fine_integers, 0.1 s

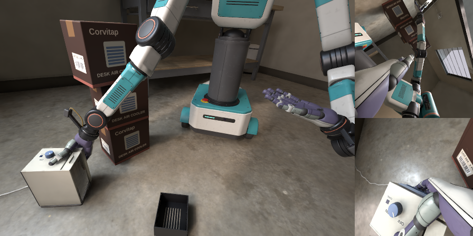R 591 -523 125, 82 -29 -49, -57 -43 -70, 93, tips 20 -21 117, 21 107 117, 4 111 120, -12 112 116, -28 105 96. L 419 188 457, 4 -35 94, 33 89 32, 27, tips 56 -104 74, 27 -141 92, 5 -150 97, -17 -142 92, -40 -121 80. Camera 918 -44 575, -85 -19 -49, -24 97 5
59124,-52292,12515,-19917,14771,-13826,9310,1998,-2134,11698,2131,10731,11686,405,11112,12047,-1171,11227,11618,-2804,10491,9575,41880,18754,45700,3472,1012,-3291,2660,5573,-10356,7437,2689,-14064,9164,487,-14968,9717,-1720,-14166,9233,-4003,-12103,8018

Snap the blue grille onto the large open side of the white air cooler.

58671,-51015,11370,-19696,15046,-13721,9310,-702,966,11798,2126,10733,11715,205,10312,12247,-1571,9989,12037,-2797,10496,9570,41969,18670,45626,3493,1045,-3295,2675,5534,-10369,7443,2681,-14061,9168,471,-14904,9781,-1711,-14161,9239,-4001,-12049,7990
